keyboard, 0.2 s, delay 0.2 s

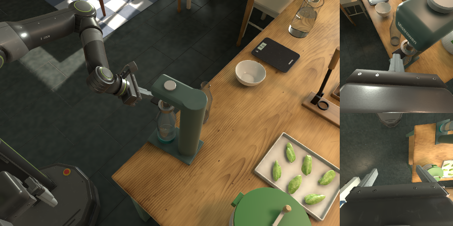R -244 467 69, -1 100 0, 67 0 75, 110. L -74 802 569, 67 71 22, 31 0 -95, 0. Camera 1097, 0 85 52, 100 0 0

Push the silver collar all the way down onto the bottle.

R> a2 L> a25 s8 z37
